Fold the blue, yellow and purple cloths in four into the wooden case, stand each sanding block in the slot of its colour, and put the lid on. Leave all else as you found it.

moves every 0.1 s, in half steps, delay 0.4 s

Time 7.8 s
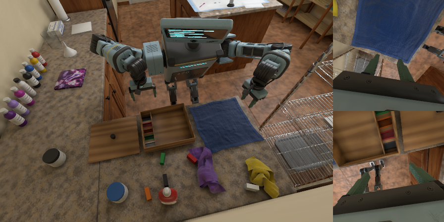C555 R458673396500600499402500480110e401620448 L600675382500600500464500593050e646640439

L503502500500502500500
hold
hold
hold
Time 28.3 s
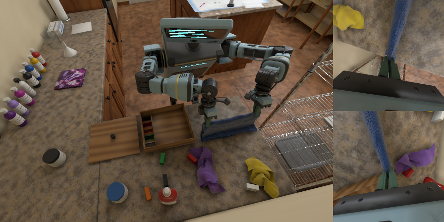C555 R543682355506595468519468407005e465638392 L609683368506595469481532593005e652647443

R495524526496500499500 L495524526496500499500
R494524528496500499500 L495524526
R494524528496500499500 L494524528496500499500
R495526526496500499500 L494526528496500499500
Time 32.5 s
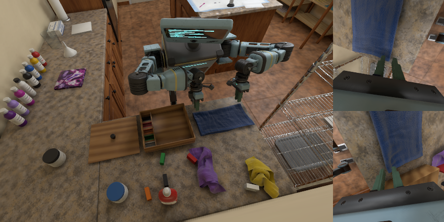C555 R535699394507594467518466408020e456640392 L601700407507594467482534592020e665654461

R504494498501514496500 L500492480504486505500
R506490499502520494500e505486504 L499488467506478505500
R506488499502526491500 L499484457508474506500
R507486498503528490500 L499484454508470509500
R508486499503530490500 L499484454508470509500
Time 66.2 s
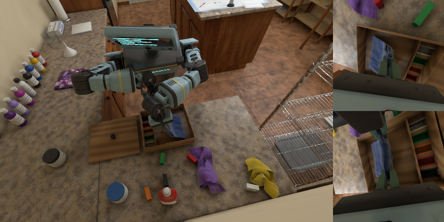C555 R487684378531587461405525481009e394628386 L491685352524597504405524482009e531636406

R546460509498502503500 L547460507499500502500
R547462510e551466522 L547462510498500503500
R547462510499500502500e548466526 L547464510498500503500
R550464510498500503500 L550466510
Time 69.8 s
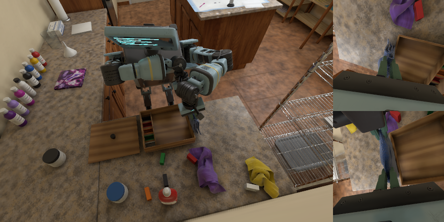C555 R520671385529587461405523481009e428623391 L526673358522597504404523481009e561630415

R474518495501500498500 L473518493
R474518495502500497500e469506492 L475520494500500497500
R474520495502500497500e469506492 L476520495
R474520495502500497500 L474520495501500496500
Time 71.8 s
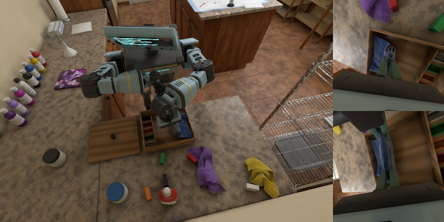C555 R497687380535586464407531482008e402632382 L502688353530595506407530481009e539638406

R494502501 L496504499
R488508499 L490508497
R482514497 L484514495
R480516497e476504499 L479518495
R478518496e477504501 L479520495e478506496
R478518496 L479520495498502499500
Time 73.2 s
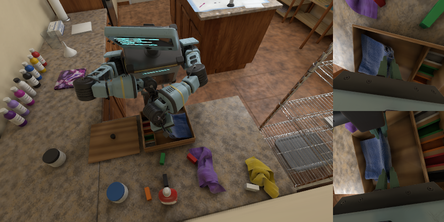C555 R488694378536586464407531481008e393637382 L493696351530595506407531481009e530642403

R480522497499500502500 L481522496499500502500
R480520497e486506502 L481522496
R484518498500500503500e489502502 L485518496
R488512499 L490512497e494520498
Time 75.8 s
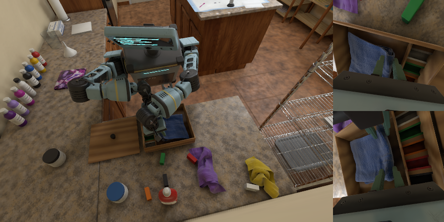C555 R477699377531587462405525481024e385639383 L482701349525597505405525481024e521649402

R518462503498500506500 L518464503497500508500
R518464503497500508500 L518464503498500506500
R519464504497500508500 L518464503498500506500
R518464503498500506500 L518464503497500508500
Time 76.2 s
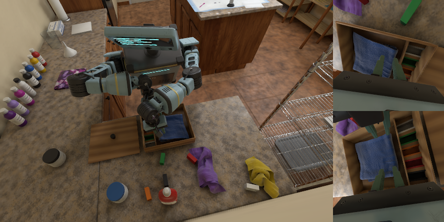C555 R477690377525588460404519481024e387632385 L483692349519598503404519481024e524645403

R518464503498500506500e528488503 L519464504497500508500
R519464501498500506500e531498498 L519464504498500506500
R520466503498500506500e532494501 L518466503498500506500
R518468503498500506500 L518466503498500506500
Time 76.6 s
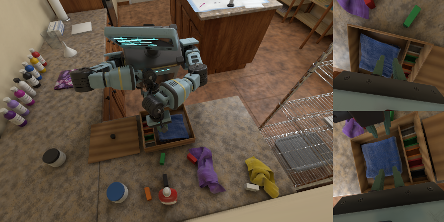C555 R481682378520589458403513481024e394627386 L487684350513599501403513481024e531641404

R515472504498500506500 L515472504498500506500
R510478503 L510480503
R504490501499500502500
hold
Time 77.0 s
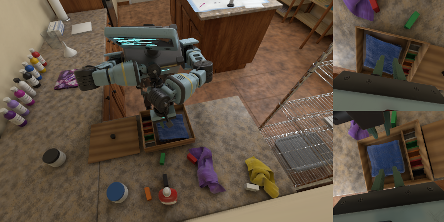C555 R486675379516589457402508480024e400625387 L491676350508600499402508481024e537638405

hold
R500500500 L500500500
hold
B500503500
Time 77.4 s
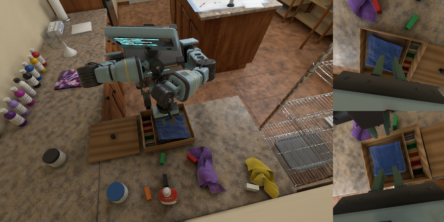C555 R487671379514589456402505480024e404622388 L493672351506600498402505481024e540636407

B501507500
B502512500
B502517500
B503521500
B503525500
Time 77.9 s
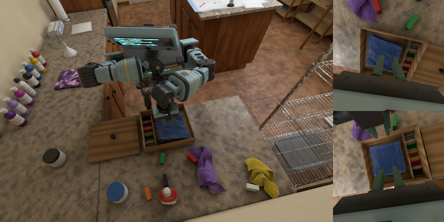C555 R488671379514589456402506480024e404622388 L493672351506600498402506481024e541636407

B504528500
B504531500
B505533499
B505535499
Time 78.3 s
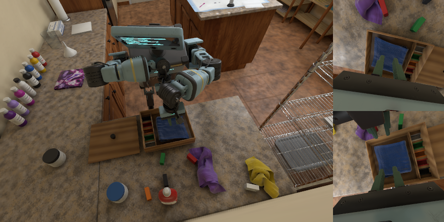C555 R496671380514589456402505480024e411622389 L501672351506600498402506481024e548636407

B505536500
B505536500
B505536500
B504535500
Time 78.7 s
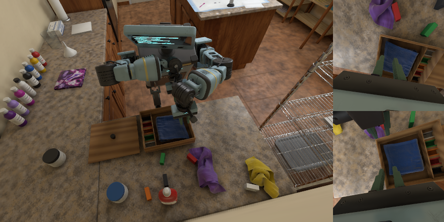C555 R510671381514589456402505481024e424622389 L516672352506600498402506481024e561636408

B504533500
B504531500
B504528500
B504525499
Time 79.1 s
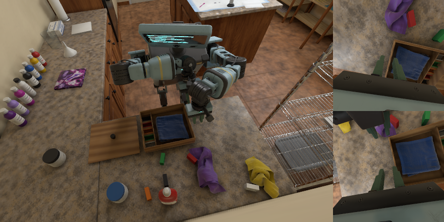C555 R526671382514589456402505480024e441622390 L532672353506600498402506481024e577636409

B503521499
B502516500
B501511500
B501507500
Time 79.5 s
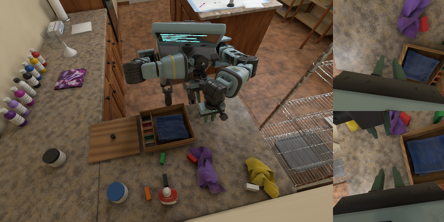C555 R540671382513589456402505481024e455622391 L545672354506600498402506481024e591636410

hold
hold
hold
hold
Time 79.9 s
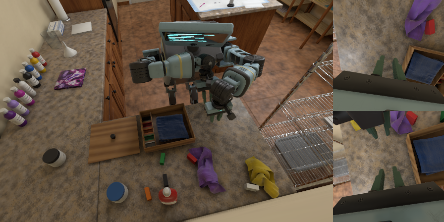C555 R546671383513589456402505481024e462622392 L552672355506600498402506481024e599636410

hold
R501500498500500500540 L504500498500500500540
R494500491500494503540 L513504492497500500540
R487500483502488504540 L526506485493500500540
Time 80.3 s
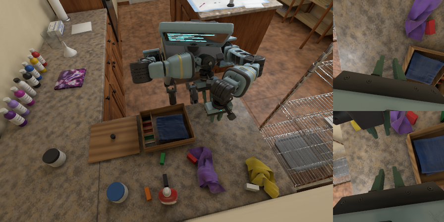C555 R546671383514589456402505481024e463622392 L552672354506600498402506481024e600636410

R480498473502480507534 L543510472488500499540
R475498464503474510500 L556512464486500499540
R474498461503472510500 L562514464486500499527
R474498461504472511500 L562514464486500499500
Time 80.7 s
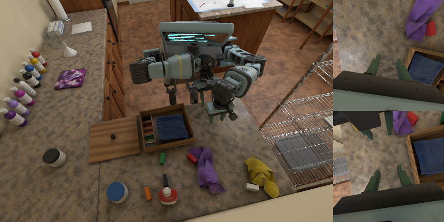C555 R546671382514589457403504478053e462622392 L554673353506600496402505481051e601636410

R474498461504474511500 L562514464486500499500
R471498461503474510500 L562512464486502499500e540506513
R473498463503472510500 L560512462486502499500e538506513
R473498463503472510500 L560512462483500500500e537510510
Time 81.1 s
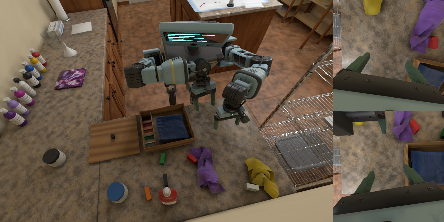C555 R541670374516591462409499459080e456627390 L566676346507599486402504480100e609638411

R473498463503472510500 L562512464483500500500
R473498463504472511500 L562512464486500499500
R471496461503472510500 L560512462486500499500
R473498463503474510500e493504500 L557512463486500499500
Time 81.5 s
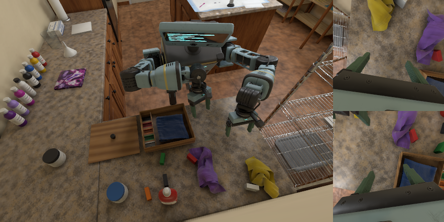C555 R535670365516593468420493441080e450631389 L580678338507596475402502481100e618640413

R478500469501478508500 L549510471487500500500
R485498479501484506500 L534506481490500500500
R493500490 L517502490
L505500496
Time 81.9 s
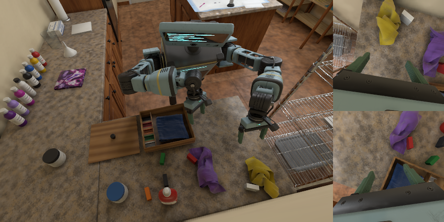C555 R528669357515595474435490425080e447634388 L594681329508593464402501480100e625643415

R500500500499500502500
hold
R500500500500500500500
hold
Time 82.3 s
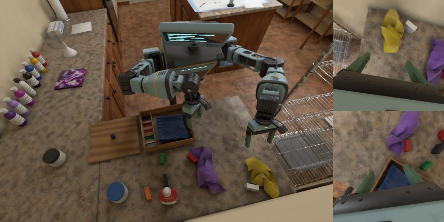C555 R526669353514596476443488419080e446635388 L600682326508591459402499481100e629646417

hold
L497500500
hold
hold
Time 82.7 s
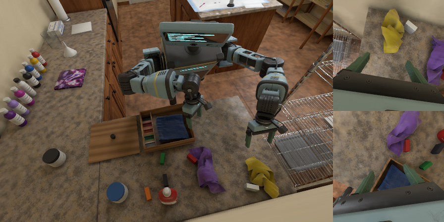C555 R526669353513596476443488419080e446635388 L600683326508591459402500480100e629646417

hold
L501510496500506500494
L502520491501514498500
L505532486501522498494
L503540482502528501500
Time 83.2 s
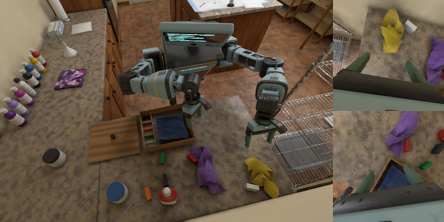C555 R526669353513596476443488419080e446635388 L600683326508591459402500480100e629646416

L506544482503530500494
L503544482503532500500e495524494
L503542482503530500494e490520490
L503542482503530500500
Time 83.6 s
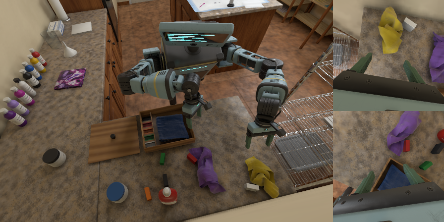C555 R526669353513596476443488419080e446635388 L600687324504591459400501490088e629648416

L503544482502530501494
R500500500 L505542484501530498500
L504534485501524498494
L502524491500516500500
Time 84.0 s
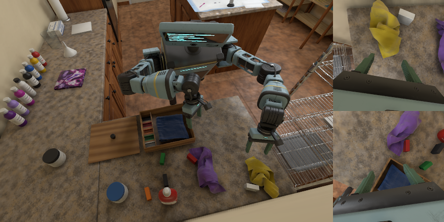C555 R526669353513596476443488419080e446635388 L601696320495592461401501514076e628654414

L501512496500508500494
L501504498
L500498500500500500494
L500498500500500500500
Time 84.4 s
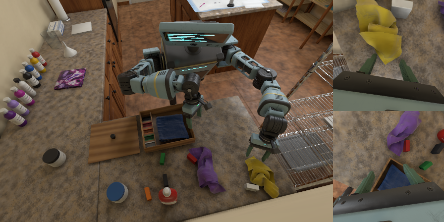C555 R526669353513596476443488419080e446635388 L602705317487593465406500535064e624660411

L500500500500500500494
L500500500
L500500500500500500494
hold
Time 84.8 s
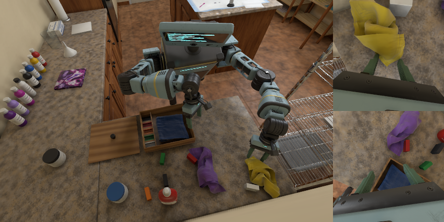C555 R526669353513596476443488419080e446635388 L602707316486593465408500538052e623661411

L500500500500500500494
hold
L500500500500500500493
L498504499
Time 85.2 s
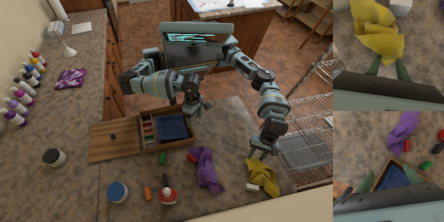C555 R526669353513596476443488419080e446635388 L602707316486593465408500538040e623661411

L496510495500502500500
L495516494500504500500
L496516495
L497512498500502500500
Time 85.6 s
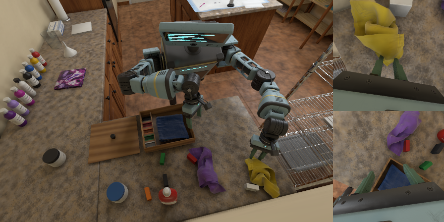C555 R526669353513596476443488419080e446635388 L602707316486593465408500538027e623661411

L498504499
hold
hold
hold
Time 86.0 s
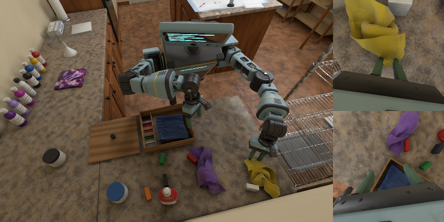C555 R526669353513596476443488419080e446635388 L601710315485593466408500540027e621663410

L500502500
L500504500
L498506499
L500506497
L500504497
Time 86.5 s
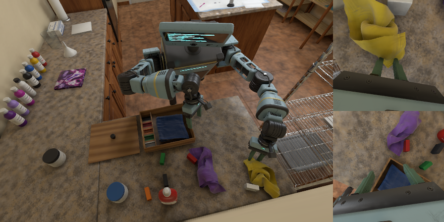C555 R526669353513596476443488419080e446635388 L601710315485593466409500541027e621663410

L500504497
L500506497
hold
hold
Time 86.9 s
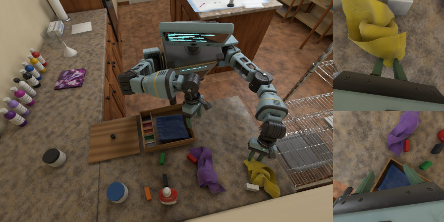C555 R526669353513596476443488419080e446635388 L601711314485593466409500540027e620664409

L500506500
hold
hold
L500506500502500501497
L500506500502500501496
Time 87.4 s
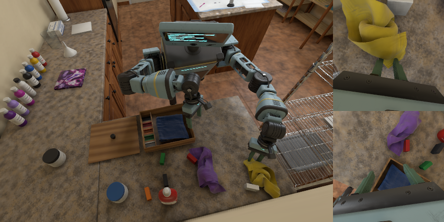C555 R526669353513596476443488419080e446635388 L601711314485593465409500541027e620664409

hold
L500508500500500500497
hold
L501506498500500500497
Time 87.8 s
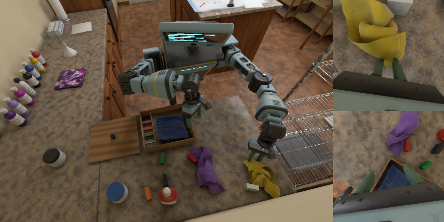C555 R526669353513596476443488419080e446635388 L601711314485593466409500541023e620664409

hold
L500508500503500500497
hold
L500508500500500500497
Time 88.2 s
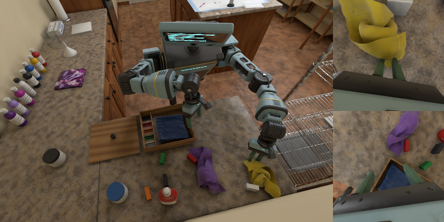C555 R526669353513596476443488419080e446635388 L601711314485592465409500541018e620664409

L500506500
L500506500500500500497
L500508500
L500508500503500500497
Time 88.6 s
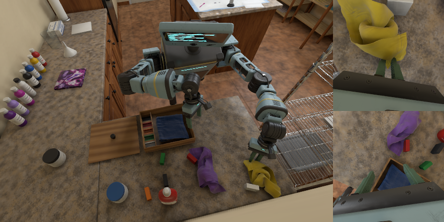C555 R526669353513596476443488419080e446635388 L601711314485593466409500541013e619664409

hold
L501506498500500500497
hold
hold
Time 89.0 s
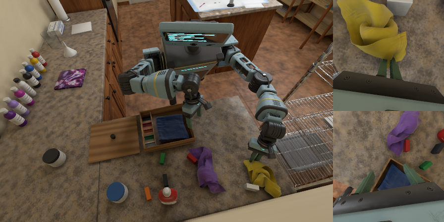C555 R526669353513596476443488419080e446635388 L601711314485593465409500541004e620664409

L500508500
hold
L503508500502500501508
hold
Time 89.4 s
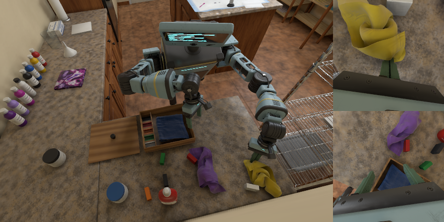C555 R526669353513596476443488419080e446635388 L601711314485593465409500541002e620664409

hold
L500508500
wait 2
L502500507500500500490
L503496517501498498500
L503488527
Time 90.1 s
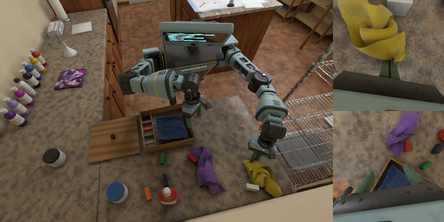C555 R526669353513596476443488419080e446635388 L601711314484593466409500541002e619664409

L502480534
L503476537
L501478538500498500500
L500478537500496500500
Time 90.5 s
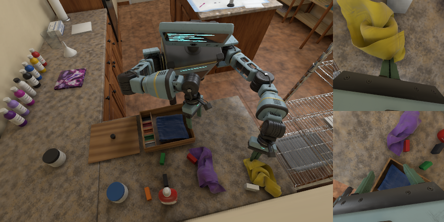C555 R526669353513596476443488419080e446635388 L601711316485593466408500540002e623664410

L498478536500496500500
L495478536500496500500
L495480536500496500500e529486524
L497480535499496502500e528484523
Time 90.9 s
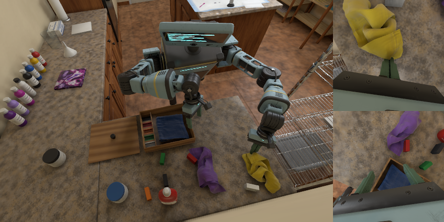C555 R526669353513596476443488419080e446635388 L601706325486593465408501539002e632662416

L495480536499496502500e525484521
L495478536500496500500
L497478535500496500500
L497478535499494502500
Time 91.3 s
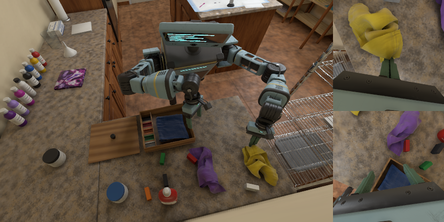C555 R526669353513596476443488419080e446635388 L601700333487592464407501536002e641658422

L497480538
L497478538500496500500
L497478535500496500500
L497480535500496500500
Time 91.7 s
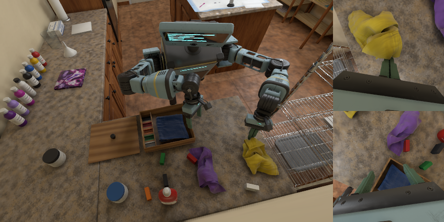C555 R526669353513596476443488419080e446635388 L600696340488592462406501533002e645656426

L495480536499494502500
L495478536
L495478536500496500500
L497480535500496500500e511484518
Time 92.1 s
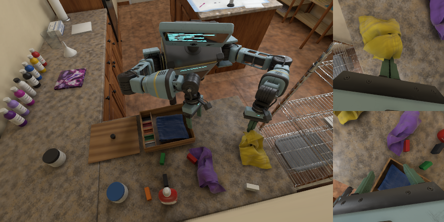C555 R526669353513596476443488419080e446635388 L599691348489592461404501530002e649654430

L497480535500496500500e513482522
L499484529500496500500
L497488520
L497494510500498500500
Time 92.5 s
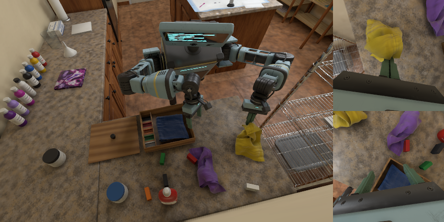C555 R526669353513596476443488419080e446635388 L598686357490591460403501526002e653652434

hold
hold
hold
hold
